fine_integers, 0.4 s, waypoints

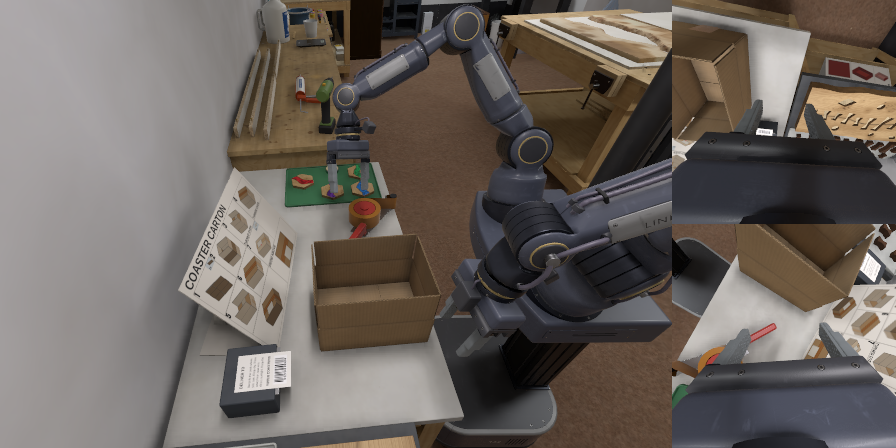R 525 -124 1063, -3 54 -84, 76 56 34, 100. L 355 305 1074, 26 4 -97, -16 99 0, 60. Base. Camera 542 597 1591, 2 -74 -68, -100 -1 -3
52479,-12354,106294,-11484,-25419,-7319,9968,35506,30492,107408,-2334,28680,273,6003,0,0,0

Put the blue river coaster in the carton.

52622,-12563,106214,-11468,-25409,-7323,9968,35654,30248,107427,-2389,28689,307,6003,3900,-6482,829
